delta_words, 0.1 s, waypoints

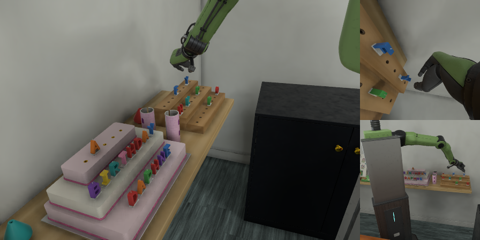R 9 336 1047, 31 71 64, -89 -3 46, 11, tips 15 29 125, 15 65 126, 6 43 74, -10 40 66. Base. Camera 478, -2 48 88, 100 4 0

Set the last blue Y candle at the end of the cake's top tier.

R down 6 tipaway 0 open 1t501500500i500500500m500500500r500500499 B500500500
